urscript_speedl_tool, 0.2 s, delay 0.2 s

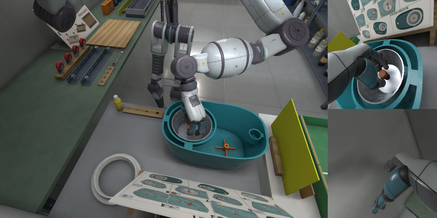R -293 -30 386, 29 43 -85, -92 -11 -37, 119, tips 21 -14 152, 30 130 154, 6 130 155. L 98 613 398, 1 100 0, -46 1 89, 26, tips 13 -35 153, 43 -78 154, 14 -86 155. Camera 749, -2 78 63, 100 2 0

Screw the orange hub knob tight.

speedl(in_tool([0.000, 0.000, 0.000, 0.00, 0.00, 0.00]), a=5) # right
rq_move(0) # right
set_thumb([0.000, 0.000, 0.000]) # right
set_index([0.000, 0.000, 0.000]) # right
set_middle([0.000, 0.000, 0.000]) # right
speedl(in_tool([0.000, 0.000, 0.000, 0.00, 0.00, 0.00]), a=5) # left
rq_move(188) # left
set_thumb([0.006, 0.008, 0.000]) # left
set_index([-0.011, -0.008, 0.002]) # left
set_middle([0.005, -0.010, 0.000]) # left
